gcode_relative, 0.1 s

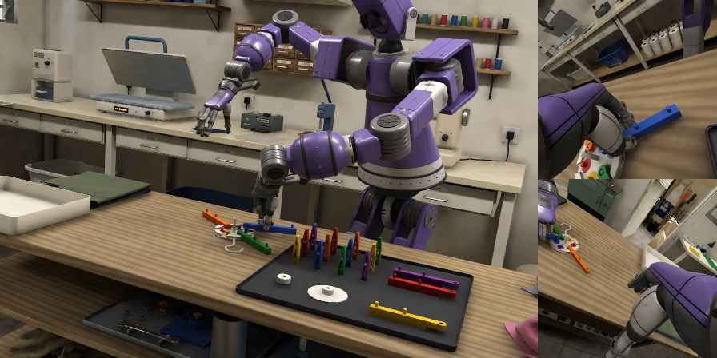R 371 -389 222, 0 0 -100, 95 30 0, 96, tips 15 -12 123, 21 106 124, 4 106 125, -13 107 122. L 456 -4 31, 2 -2 -100, 52 86 -1, 8, tips 15 -33 124, 25 -55 125, 5 -57 125, -10 -38 59. Base. Camera 1414 1124 489, -63 -75 -22, -77 63 9

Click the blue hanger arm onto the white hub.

T2 G91 G1 X0.1 Y0.3 Z-2.3 A0.0 B0.0 C0.0 S0.0
